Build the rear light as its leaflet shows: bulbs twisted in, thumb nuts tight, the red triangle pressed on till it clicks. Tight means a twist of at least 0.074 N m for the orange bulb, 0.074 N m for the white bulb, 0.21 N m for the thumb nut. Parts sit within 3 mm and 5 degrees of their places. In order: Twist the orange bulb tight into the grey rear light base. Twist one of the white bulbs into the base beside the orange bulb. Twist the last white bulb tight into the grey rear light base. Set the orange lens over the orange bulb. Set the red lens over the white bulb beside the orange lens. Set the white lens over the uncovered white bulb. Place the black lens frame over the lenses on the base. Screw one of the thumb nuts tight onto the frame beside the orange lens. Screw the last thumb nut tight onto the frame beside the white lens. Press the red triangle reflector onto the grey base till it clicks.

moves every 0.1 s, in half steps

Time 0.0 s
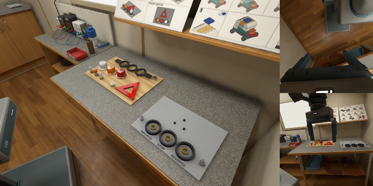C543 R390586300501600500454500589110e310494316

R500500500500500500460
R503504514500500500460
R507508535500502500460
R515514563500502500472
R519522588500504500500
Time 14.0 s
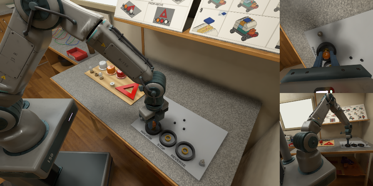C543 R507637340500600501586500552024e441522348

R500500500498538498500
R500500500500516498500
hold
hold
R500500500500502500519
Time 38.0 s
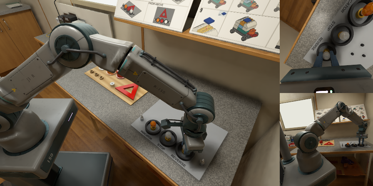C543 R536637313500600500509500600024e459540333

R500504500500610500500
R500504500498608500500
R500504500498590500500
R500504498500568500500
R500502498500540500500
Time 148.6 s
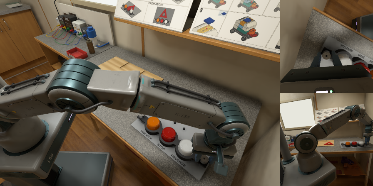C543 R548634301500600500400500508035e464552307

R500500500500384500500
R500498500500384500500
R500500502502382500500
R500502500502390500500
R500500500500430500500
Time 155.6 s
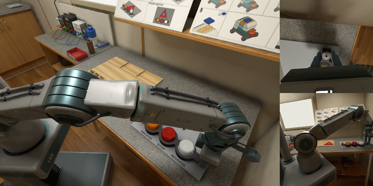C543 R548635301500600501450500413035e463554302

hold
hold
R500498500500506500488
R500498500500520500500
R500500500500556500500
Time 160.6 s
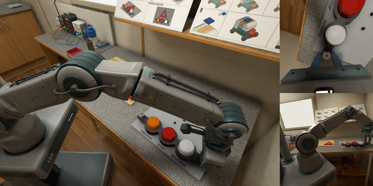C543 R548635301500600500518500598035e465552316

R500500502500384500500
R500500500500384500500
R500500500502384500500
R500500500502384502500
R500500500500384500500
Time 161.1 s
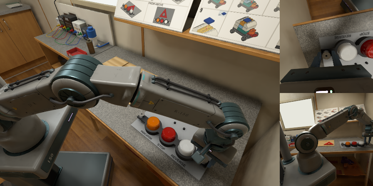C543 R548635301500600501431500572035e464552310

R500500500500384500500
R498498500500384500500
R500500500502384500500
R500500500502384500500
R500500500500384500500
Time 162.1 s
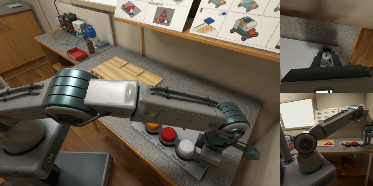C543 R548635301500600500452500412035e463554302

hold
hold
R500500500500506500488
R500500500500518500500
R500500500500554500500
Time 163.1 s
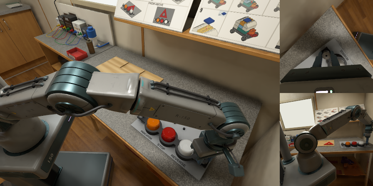C543 R548635301500600500402500478027e464552306

R500500500500610500500
R500500500498610500500
R498500498498608500500
R498500498498608500500
R498500498500610500500
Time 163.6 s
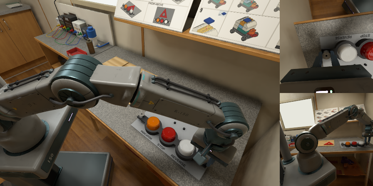C543 R548635301500600500434500575027e464551311

R500500500500610500500
R500500500500610500500
R498498498500610502500
R498498498498610502500
R498498498498610500500
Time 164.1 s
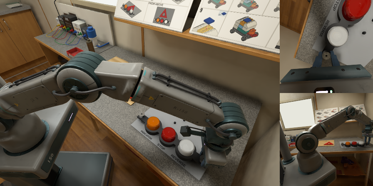C543 R548635301500600501527499596027e465552316

R498498498498610500500
R498498498498610500500
R498498498498610500500
R498498498498610500500
R498498498500610502500
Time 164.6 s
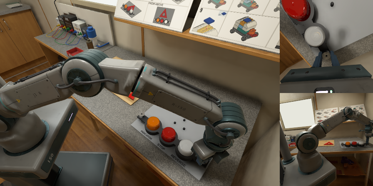C543 R548635301501600500592499539027e466552321

R498498498500610502500
R498498498498610500500
R498498498498610500500
R498498498498610502500
R498498498498606502500
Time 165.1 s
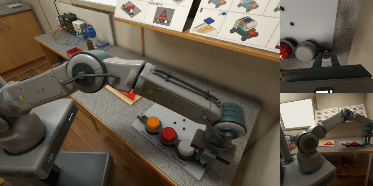C543 R548635301500600501577500437026e467554326

R500498500498588500500
R500498498498566500500
R500498498500538500500
hold
hold
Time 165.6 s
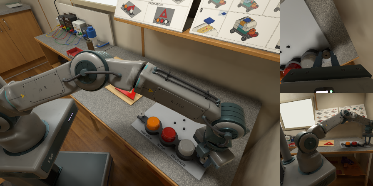C543 R548635301500600501537501407025e467555328

hold
R502498498500492500510
R502498498500482500500
R500500500500448500500
R500500502500414500500
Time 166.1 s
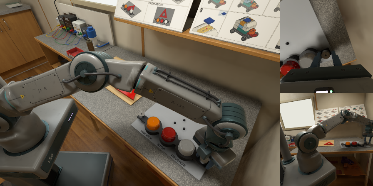C543 R548635301500600500552500415035e467555327

R498500500500396500500
R498500500500394500500
R500500500502394500500
R500498500502394500500
R500500498500394500500
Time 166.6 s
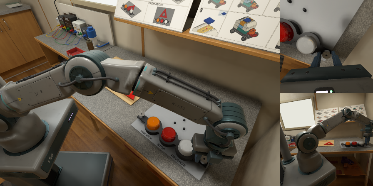C543 R548635301500600500600500492035e466553322

R500500502500392500500e499496490
R500500502500392500500
R500500502502394500500
R498500500502394500500
R500500498500400500500
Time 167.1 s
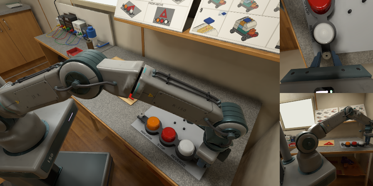C543 R548635301500600501571499571035e465552318

R500500500500436500500
R500500500500476500500
hold
hold
R500500500500506500487
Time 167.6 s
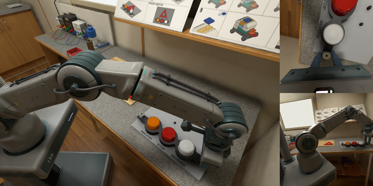C543 R548635301500600500539499592035e465551317

R500498500500516500500
R500498500500534500500
R500498498500554500500
R500498498498564500500
R500498498498562500496
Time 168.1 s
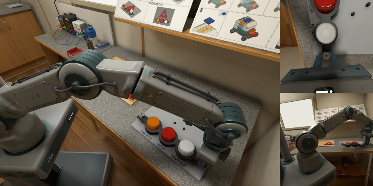C543 R548635301501600501564499577025e465552319

R500498498500538500500
R500498498500516500500
hold
hold
R500498500500516500500
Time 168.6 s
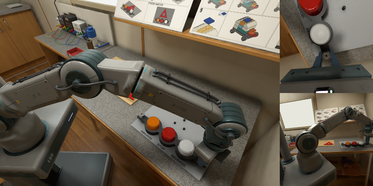C543 R548635301500600501580499560025e465552319

R500498498500530500500
R500498498500524500500
hold
hold
R500498500498504500515
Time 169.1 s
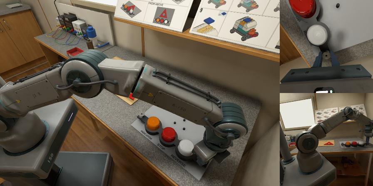C543 R548635301501600501587499550025e466552320

hold
R498500500500502502500
hold
hold
hold
hold
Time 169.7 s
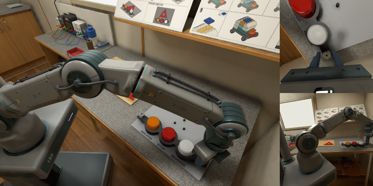C543 R548635301500600500588500548040e466552320

hold
R498476504500498500500
R491454513500494500500
R472448544500484498500
R451460574500474500500
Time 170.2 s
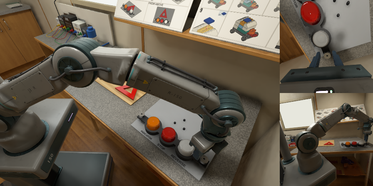C543 R544627307500600501584499555040e463546322

R440474591500468500500
R438486593500468500500
R438492595500468500500
R437492597500466502500
R435494597500466502500
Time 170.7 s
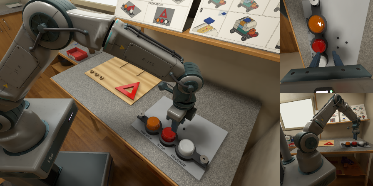C543 R528623332500600500563500577040e450528335

R436498595500466500500
R436502595500466500500
R438504595500466502500
R438506595502466502500
R438506595502466500500
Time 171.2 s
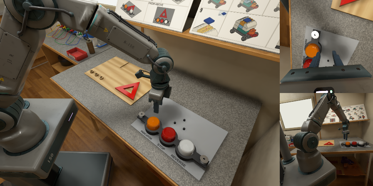C543 R511624356500600500537500593040e439519343

R436508595500466500500
R438510595500466500500
R438514595500466502500
R438514595500468502500
R438514595500468500500
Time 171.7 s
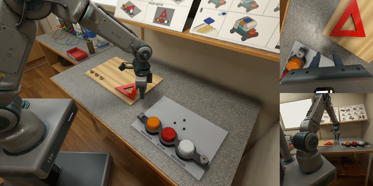C543 R495628381500600500507500600040e432515352

R438514595500466500500
R438516593500466500500
R440518593502466500500
R442518589502468500500
R447516580500472500500
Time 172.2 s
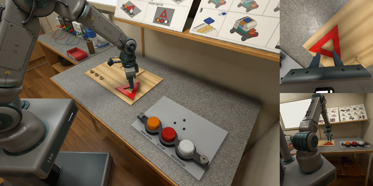C543 R479632405500600500477500597040e428516361

R461512561500480500500
R475508538500486500500
R488504517
hold
hold
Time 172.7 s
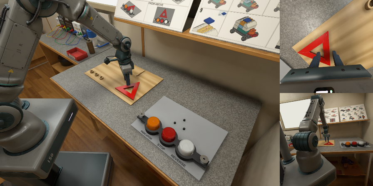C543 R474634413500600500469500595040e426518366

hold
hold
hold
R500520500
R500542500500502502500
R502546500
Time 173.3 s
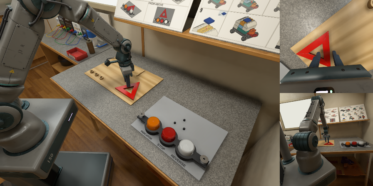C543 R474636412500600500470500595040e428520367

R502534498
R500518498
hold
hold
hold
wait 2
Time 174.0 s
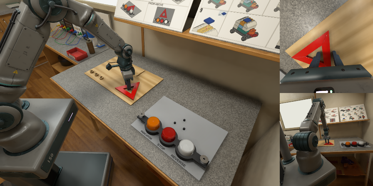C543 R474642412499600500470500595040e430522369

R500500500500500500479
hold
hold
R500498500500500500492
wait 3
R506478495
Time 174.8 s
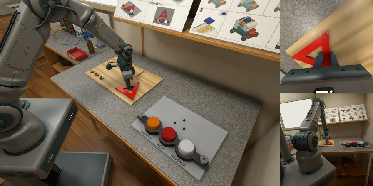C543 R474642413499600500470500595024e430522369

R515456483
R539446461
R561456439500502500500
R579470424
R581484421
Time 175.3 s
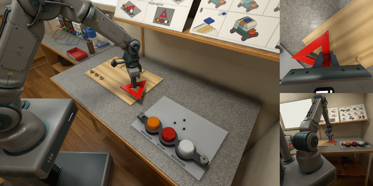C543 R486632401500600500471500596024e432518360

R581494419
R583500419
R585502419
R583504419
R583504419
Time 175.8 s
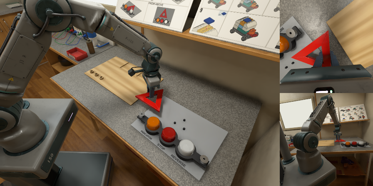C543 R508631380499600500471500596024e442523350

R583502419
R583502419
R581504419500502498500
R579506424
R570508432
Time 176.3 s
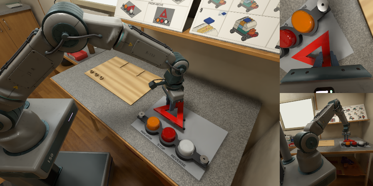C543 R529632359500600500472500596024e454533340

R550514452500500500500
R528518472
R511514489
hold
hold
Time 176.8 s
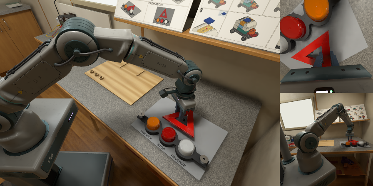C543 R537636352500600500472500596024e459540337

hold
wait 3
R498512502
R496522502
R496526502
R500520500498500500500
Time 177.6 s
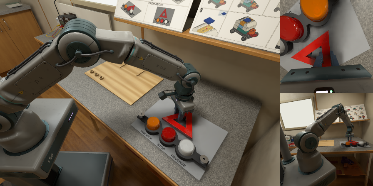C543 R536639352500600500472500596024e459541337

R500516500
R500514500
hold
hold
hold
hold
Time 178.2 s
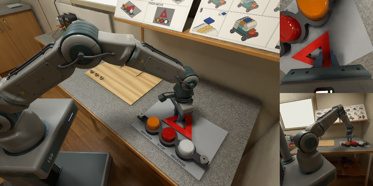C543 R536642352500600499472500596024e460543338

hold
R500504500
R500510500
R500514500
R500520500
R500526500
R500532500
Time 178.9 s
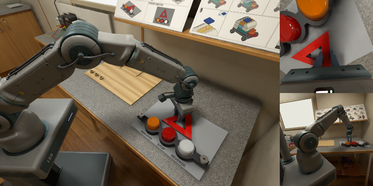C543 R536642352500600499472501596024e460543338

R500534500
R500536502
hold
R498536502
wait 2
R502512500
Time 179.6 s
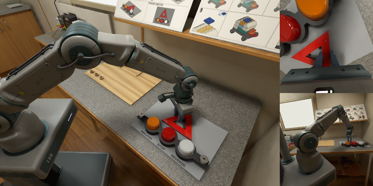C543 R536642352500600499472501596024e461543338

R500518502
R500514502
R500508502
hold
R500506502
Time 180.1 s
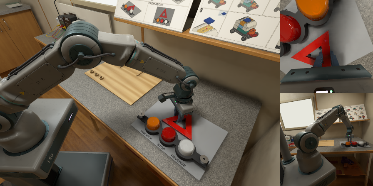C543 R536642352500600500472500596024e460543338

hold
hold
R500502502
R500498502
R500496502
hold
hold
R500500500500500500500
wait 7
R500500500500500500514
hold
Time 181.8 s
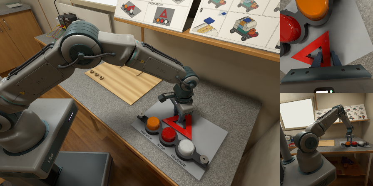C543 R536642352500600500472500596038e460543338

hold
hold
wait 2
R500480500
R500456500500500502500
R500430502
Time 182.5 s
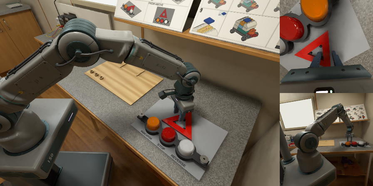C543 R536636352500600500472500596038e459541338

R500418500
R500416500
R500424500502500500500
R500446500
R500466498
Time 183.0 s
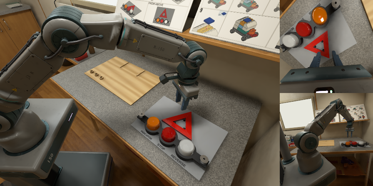C543 R536618352500600500472499596038e454534337

R502484500
hold
R500500500
hold
hold
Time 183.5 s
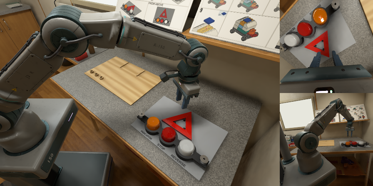C543 R537617352499600500472499596038e454533336

hold
hold
hold
hold
hold
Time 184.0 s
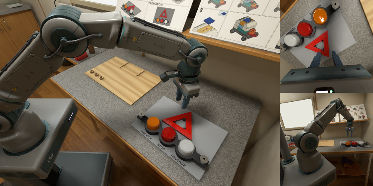C543 R537617352499600500472499596038e454533336

done
